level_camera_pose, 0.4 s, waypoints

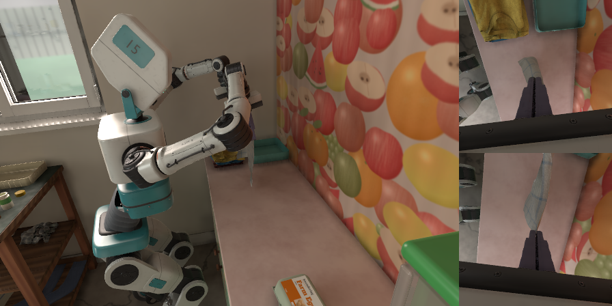R 58 392 973, 19 97 13, 96 -21 20, 2. L 11 393 1203, 23 97 -5, 96 -21 21, 2. Base. Camera 701, -3 43 90, 100 8 0
R515598493519597513596479520002 L503598551523597495596479521002 B500500500

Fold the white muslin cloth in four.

R509588487522597514595476518000 L498588548525597495595476518005
